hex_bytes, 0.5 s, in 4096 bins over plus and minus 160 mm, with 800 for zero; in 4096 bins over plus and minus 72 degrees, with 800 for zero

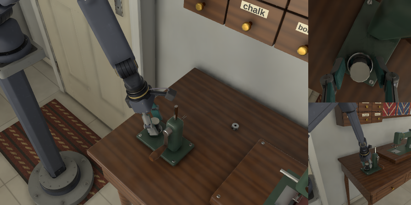R 0 712 577, 33 94 -8, -23 0 -97, 50. Camera 767, 0 73 68, 100 1 0

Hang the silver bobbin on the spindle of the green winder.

AE55D767B7BB914852869
